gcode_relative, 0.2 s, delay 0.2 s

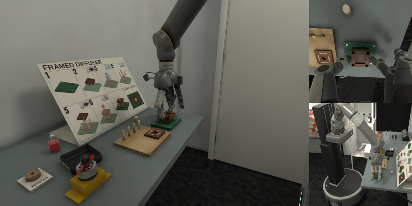R 596 -262 53, 0 0 -100, 23 -97 0, 50, tips 0 -38 176, 30 102 173, 0 35 178, -30 102 173. Camera 179 242 306, 66 -68 -31, -73 -69 -2

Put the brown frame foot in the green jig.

G91 G1 X0.1 Y0.6 Z-6.5 A-0.9 B-1.7 C0.1 S35.4
